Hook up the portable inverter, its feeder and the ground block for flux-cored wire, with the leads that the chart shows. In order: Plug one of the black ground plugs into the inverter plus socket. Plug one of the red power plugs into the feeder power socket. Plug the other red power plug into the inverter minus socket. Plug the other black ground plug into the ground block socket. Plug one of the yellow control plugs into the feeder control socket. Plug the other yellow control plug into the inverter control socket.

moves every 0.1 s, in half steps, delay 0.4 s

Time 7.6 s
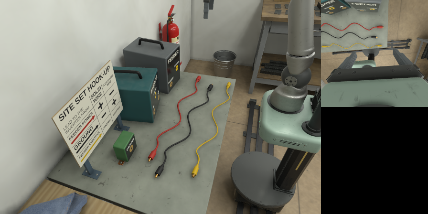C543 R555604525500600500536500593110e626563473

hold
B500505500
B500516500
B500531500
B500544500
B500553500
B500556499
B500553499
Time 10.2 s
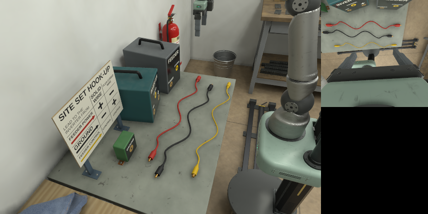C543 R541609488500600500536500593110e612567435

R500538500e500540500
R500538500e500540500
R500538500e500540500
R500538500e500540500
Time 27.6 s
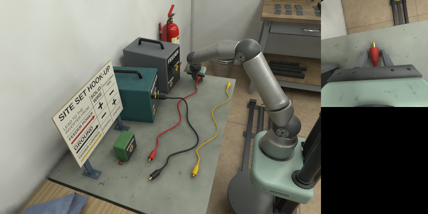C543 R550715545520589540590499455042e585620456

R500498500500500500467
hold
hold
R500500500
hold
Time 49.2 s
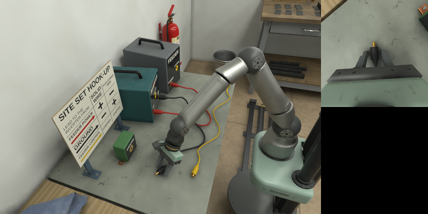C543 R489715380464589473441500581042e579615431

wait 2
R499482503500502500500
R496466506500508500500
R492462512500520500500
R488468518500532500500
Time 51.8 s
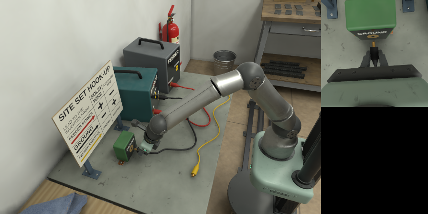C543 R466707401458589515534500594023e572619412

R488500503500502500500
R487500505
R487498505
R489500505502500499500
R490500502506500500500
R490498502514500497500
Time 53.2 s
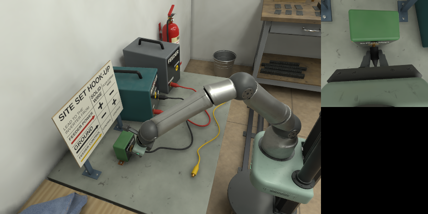C543 R461707403464588532534481592023e565626406

R476500510
R474500511
hold
hold
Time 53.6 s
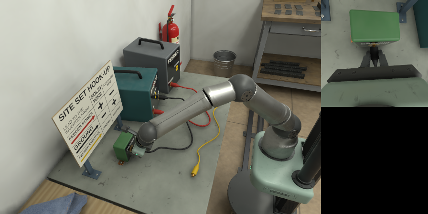C543 R460707404465588533534479592023e564627405

R489500505
R497500503
R503500501
R506500500
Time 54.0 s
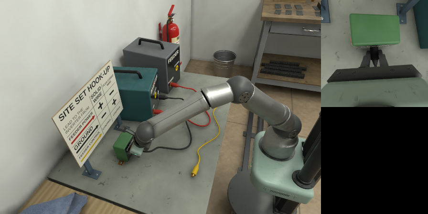C543 R459707404466588533535479591023e563629405

hold
hold
R506500500500500500519
hold
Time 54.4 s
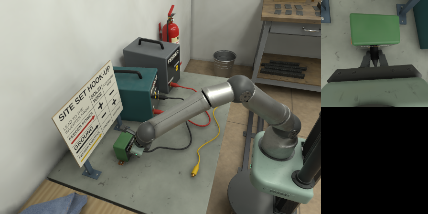C543 R459707404464587533534479592023e564628405

hold
hold
hold
hold
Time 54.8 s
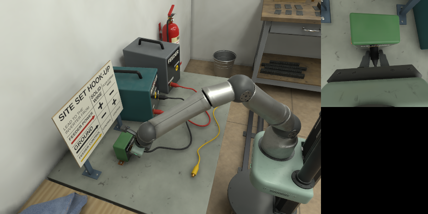C543 R460707404464587533534479592041e564627405

R507486497500500500496
R520468496
R540456497500502500500
R558456504500506500500e549458514
R576468532498514501500e560452521
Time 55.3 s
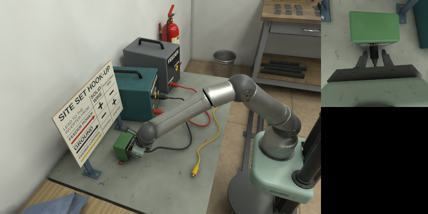C543 R460707404464587533534479592042e565627405

R587482564498524501500
R592490577496530502500
R592494581496534502500
R591496586497536503500
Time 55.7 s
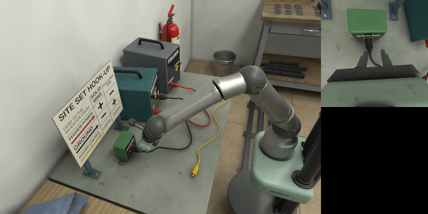C543 R470698405464587534537480591038e573620407

R591498584497538503500
R589498587497538503500
R587498585499536503500
R589498585499536503500
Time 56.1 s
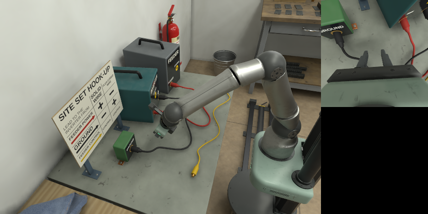C543 R491696421471587539557483580038e588610411

R589500585499536503500
R589500585499536503500
R587498585500536504500
R587498585500536504500
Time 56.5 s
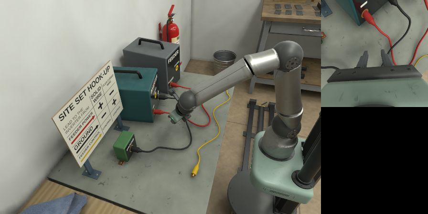C543 R511695441480587545578487561038e602604416

R589500585500536504500
R589502585500536504500
R587500585502536504500
R587500585502536504500
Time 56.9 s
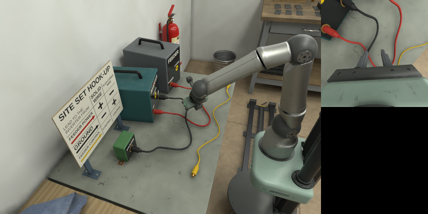C543 R530695459490587548592490537038e614601420

R588502583502536504500
R588502583502536504500
R586502584503536503500
R587504585503536503500
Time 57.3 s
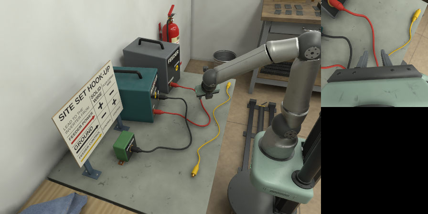C543 R550695478500587550599494511038e623600422

R586506584503536503500
R586508584503532503500
R581512581503526503500
R560526566503518501500
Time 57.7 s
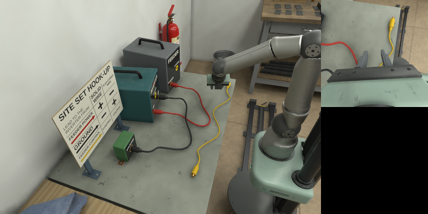C543 R570696497511586549598497483038e628600423

R536538546502508499500
R518536527
R509528516
R501518508500500500500
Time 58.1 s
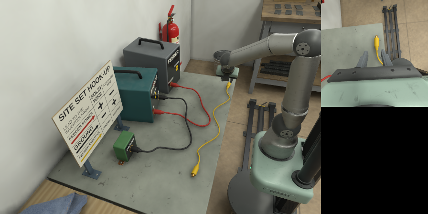C543 R588699515520586547592500461038e625600426

R499508503
R500502500
hold
hold
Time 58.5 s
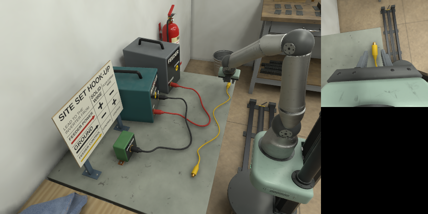C543 R592706521521586547591500459038e617601430

R501508502
R502518506500502500500
R504526509
R506530508500502500500
R506528508500502500500
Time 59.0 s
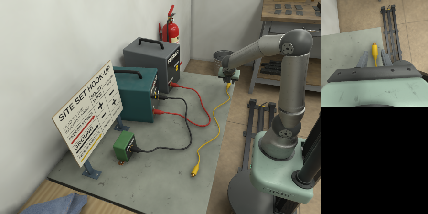C543 R592706521521586547591500459038e616601431

R503520507
R502512506
R501508502
hold
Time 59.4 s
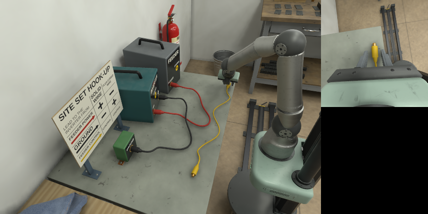C543 R593712522522586546591500458038e611603434

R500500500
R500500500500500500462
R500500500
hold
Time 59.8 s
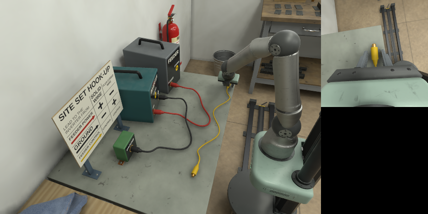C543 R593715524522586546590500457038e608604435

hold
hold
hold
R498482501
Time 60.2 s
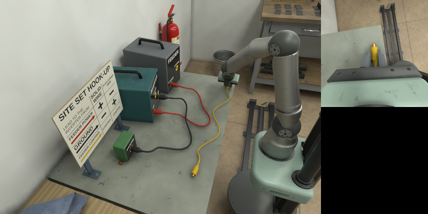C543 R593715524522586546590500457019e608604435

R494462500500496500500
R484450502500484500500
R472444505500472500500
R455446506500460500500
R440454507500452500500
R430464509500448500500
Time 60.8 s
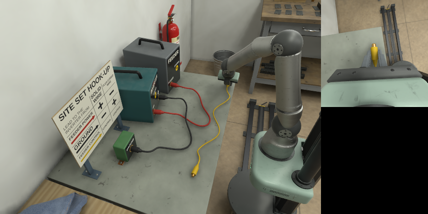C543 R593711524521586547591500459019e611603434

R428470508500446500500
R423476508501446502500
R423480508501448502500
R422482506500446500500
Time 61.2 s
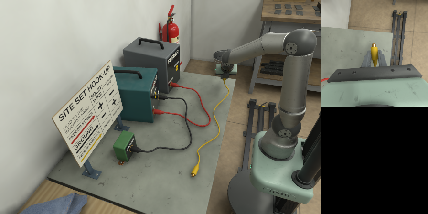C543 R583700525507586551599500486019e619601430

R422482506500446500500
R422484506500446500500
R422486506500446500500
R422486506500446500500
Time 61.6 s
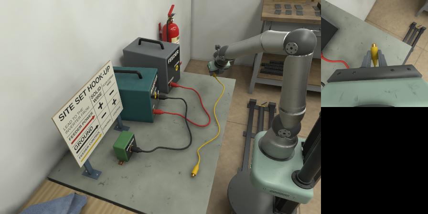C543 R566694527486586550596500527019e618601431

R425488507500448500500
R431492511500454500500
R438498517501462502500
R447502519501478502500
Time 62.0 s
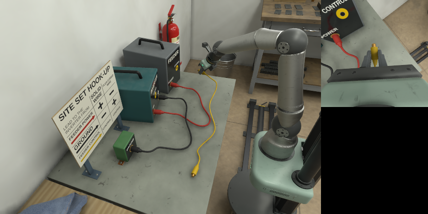C543 R549690528468586540578500563019e614603436

R456502520500490500500
R467502516
R479502513
R488498507
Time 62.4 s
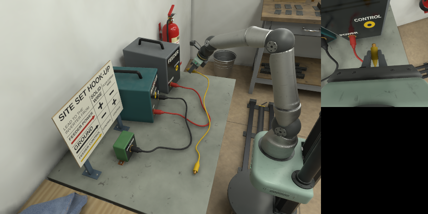C543 R533689531456586527552500586019e607606445

R493498505
hold
R498500501
hold
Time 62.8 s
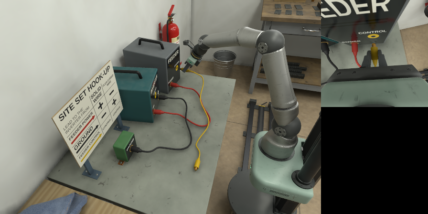C543 R526689535455586524548500588019e602609451

hold
hold
R495500504
R490500506
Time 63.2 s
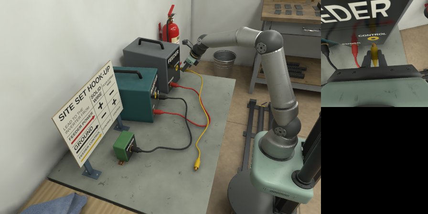C543 R525689535455586525548500588019e602610451

R487500505
R487500505
R490500506499500503500
R492500506495500504500
R493498505488500507500
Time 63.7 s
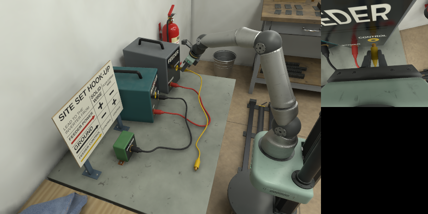C543 R524689536455586525548500588019e601611452

R491500504482498509500
R491500504479498511500
R493500503481500512500
R494500502489502509500
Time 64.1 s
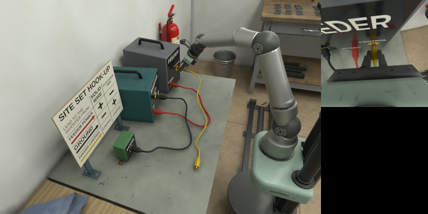C543 R521689537454585523548502588019e599612454

hold
R494500502500500500500
hold
hold
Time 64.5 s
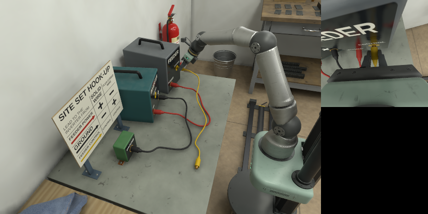C543 R520689537447584510546519587019e600614460

R490500506
R482500509
R477500512
R475500512
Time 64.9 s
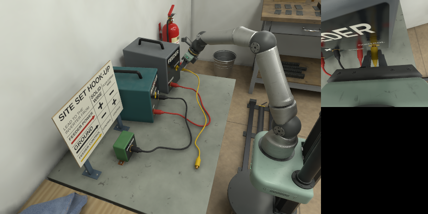C543 R520689537446584508546521586019e600615460

R480500510
hold
R490500506
R496500502
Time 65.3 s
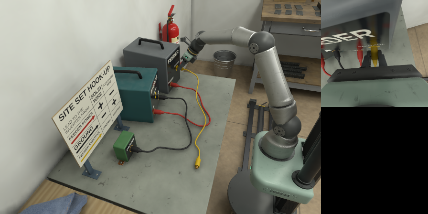C543 R519689538447585508546521586019e599616461

R502500499
R506500498
hold
hold
